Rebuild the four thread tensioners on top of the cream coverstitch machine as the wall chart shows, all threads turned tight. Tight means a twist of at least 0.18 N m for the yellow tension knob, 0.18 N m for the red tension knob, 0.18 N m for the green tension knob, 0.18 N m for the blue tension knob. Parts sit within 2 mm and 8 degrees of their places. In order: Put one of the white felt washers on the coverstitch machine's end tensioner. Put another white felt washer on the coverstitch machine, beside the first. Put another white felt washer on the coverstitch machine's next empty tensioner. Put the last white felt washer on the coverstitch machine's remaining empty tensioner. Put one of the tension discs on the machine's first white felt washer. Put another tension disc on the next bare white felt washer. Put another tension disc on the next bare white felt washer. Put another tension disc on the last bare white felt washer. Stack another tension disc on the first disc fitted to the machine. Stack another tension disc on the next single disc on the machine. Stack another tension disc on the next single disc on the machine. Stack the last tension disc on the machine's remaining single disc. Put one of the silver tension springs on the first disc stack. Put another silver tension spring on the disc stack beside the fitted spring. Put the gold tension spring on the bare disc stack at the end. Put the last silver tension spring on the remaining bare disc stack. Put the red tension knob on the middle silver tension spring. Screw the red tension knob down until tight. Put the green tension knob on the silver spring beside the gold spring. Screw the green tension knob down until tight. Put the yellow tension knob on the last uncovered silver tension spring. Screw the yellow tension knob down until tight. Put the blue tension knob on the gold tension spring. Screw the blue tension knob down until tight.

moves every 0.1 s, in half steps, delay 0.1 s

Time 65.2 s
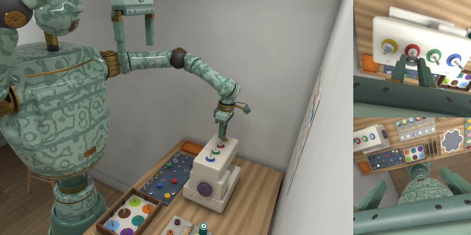C527 R476536418505600497450500413110e413510389 L556641481500600500452500412024e505569529

hold
L496500500
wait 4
L500500500
L500504500
L500508500
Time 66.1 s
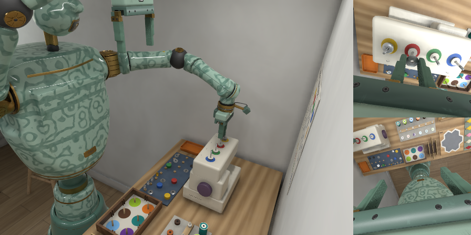C527 R476536418505600497450500413110e413510389 L556642481500600500452500412024e505569529

L498510500
L498510500
L498508500
hold
hold
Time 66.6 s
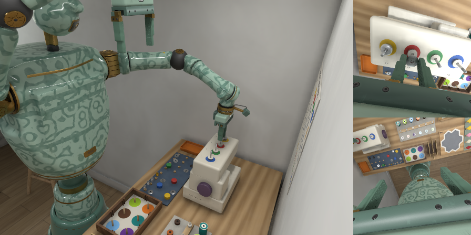C527 R476536418505600497450500413110e413510389 L556644481500600500452500412024e505570529

hold
L500518500
L500534500
L500536500
L500524500
L498512500
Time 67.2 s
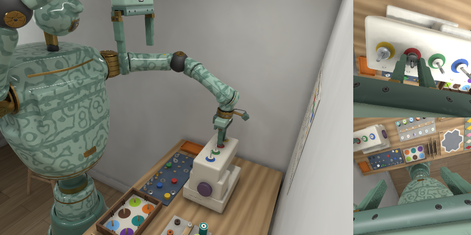C527 R476536418505600497450500413110e413510389 L556650481500600500452500412024e506573528

L498502502500500500510
hold
hold
L500500500
L500494500
L498464500
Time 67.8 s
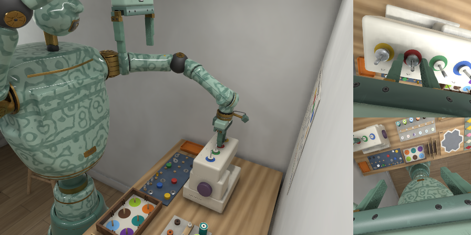C527 R476536418505600497450500413110e413510389 L556651481500600500452500412034e506574528

L494432501
L477418508
L456424516
L429456525e475468566
L407496527
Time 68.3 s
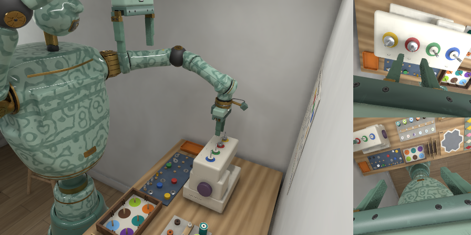C527 R476536417505600497450500413110e413510389 L552636482500600500452500412034e504567534

L398526518
L399544504
L407556489
L411564481
L416566477
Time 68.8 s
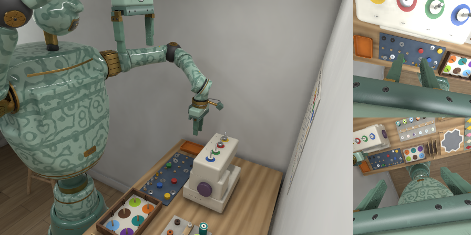C527 R475536418505600497450500413110e413510389 L527642485501600500452500412034e498567547

L418568474
L420572472
L425572470e518528462
L429574469e521528452
L431576467e520538446
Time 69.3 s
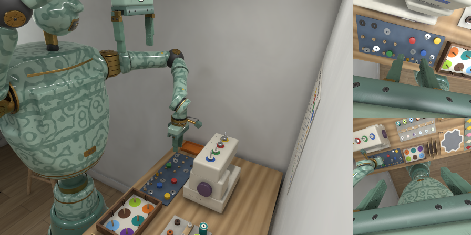C527 R475536418505600497450500413110e413510389 L507661478500600500452501412034e501574542

L433576465e516550445
L435576463e512554443
L437578464
L439578464
L445580468
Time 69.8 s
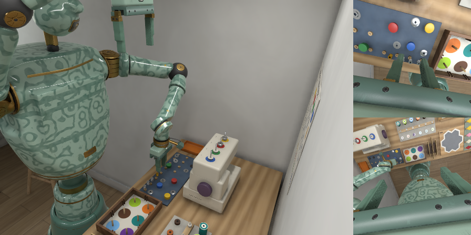C527 R475536418505600497450500413110e413510389 L489682468500600500452501412034e505587526

L454578473
L472566483
L487552493
L496530498
hold
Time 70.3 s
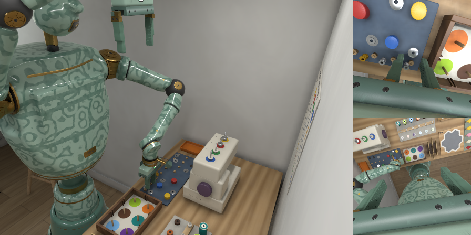C527 R475536417505600497450500413110e413510389 L479701462500600500452501412034e502602515

hold
hold
hold
L500512498
L500526496
L500530498
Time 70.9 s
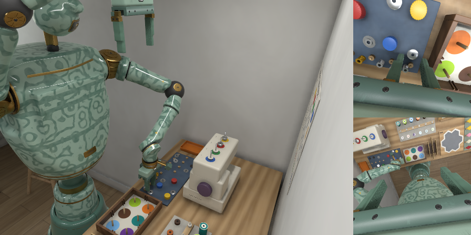C527 R475536418505600497450500413110e413510389 L479703462501600500452500412034e502603514

L500526498
L500522500
L500514500
hold
L498502500
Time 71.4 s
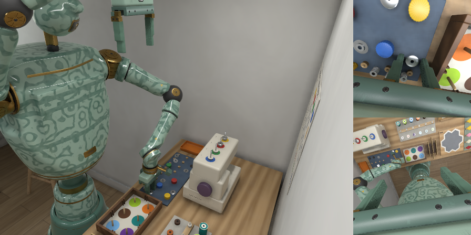C527 R475536418505600497450500413110e413510389 L480709462500600500452500412034e500608512

hold
hold
L498500500
L498498500498500502488
hold
hold
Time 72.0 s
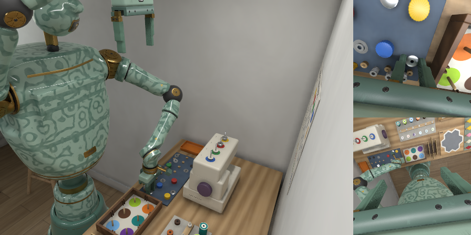C527 R476536417505600497450500413110e413510389 L479709462500600500452500413025e500608513

hold
L500498500500500500496
hold
L502494502e505492494
L504466504
L512436505
L527414513
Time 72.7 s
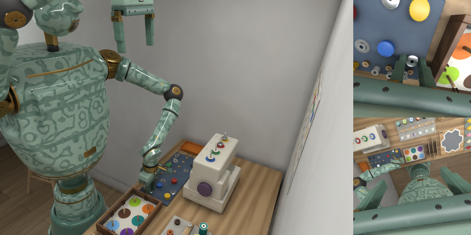C527 R476536417505600497450500413110e413510389 L480707462500600499452499412025e501605513

L540406518502500500500
L550404521
L554406524
L554406524
L556404524
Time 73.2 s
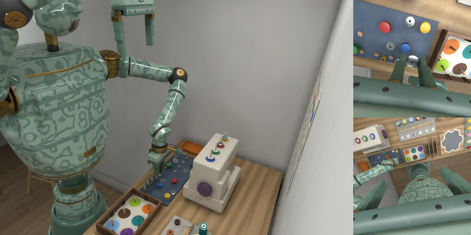C527 R476536417505600497450500413110e413510389 L492680467500600499452499412025e505584528

L558406522
L562408520
L567410517
L569414515
L573418513502500498500e492456515
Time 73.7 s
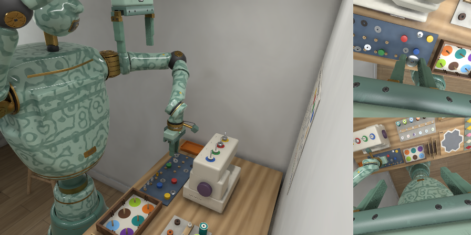C527 R475536418505600497450500413110e413510389 L506658472500600499452499412025e503573538

L577422512
L584426508
L588434503
L596450490
L597470478
